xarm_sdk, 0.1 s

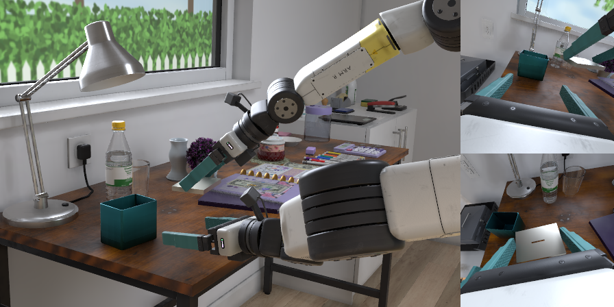R 927 -131 125, 70 13 -70, 19 -98 0, 103. L 855 -2 57, 97 -15 -18, -15 -99 0, 110. Camera 242 908 453, 49 -84 -21, -86 -51 3
right.set_servo_cartesian([927.5, -130.8, 124.9, 180.0, -45.7, 10.8])
right.set_gripper_position(792)
left.set_servo_cartesian([855.1, -2.3, 56.8, -179.2, -79.7, -9.6])
left.set_gripper_position(850)

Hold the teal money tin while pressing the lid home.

right.set_servo_cartesian([943.3, -83.8, 127.7, 180.1, -46.1, 13.2])
right.set_gripper_position(703)
left.set_servo_cartesian([886.8, 9.6, 58.6, -181.8, -79.9, -6.5])
